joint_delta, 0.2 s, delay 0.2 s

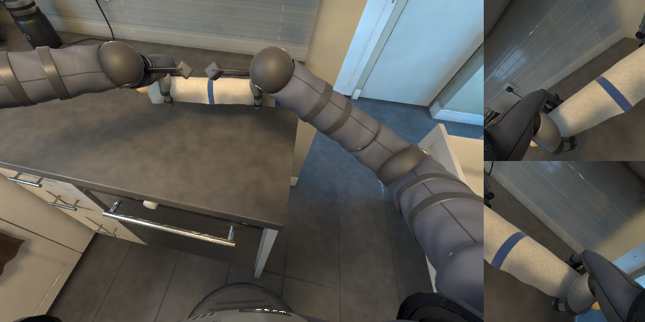R joints 59 20 -54 106 15 -98 60, 609 -71 1016, 24 -3 -97, 96 -11 24, 50, tips 15 12 124, 21 77 125, 4 77 125, -13 72 122, -28 74 109. L joints 99 44 -104 106 44 -57 74, 634 154 1017, 25 -2 -97, -96 10 -25, 52, tips 14 -12 124, 21 -78 125, 4 -79 126, -12 -73 122, -28 -74 109. Torso joints 695. Base. Camera 124 -4 1396, 58 -3 -81, -5 -100 0

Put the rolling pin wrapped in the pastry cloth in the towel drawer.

R467579528656534464487485t501507500i500496500m500498500r500500500l500500500 L517497511662451336643485t501493500i500504500m500503499r500499500l500499500 T499 B500500500
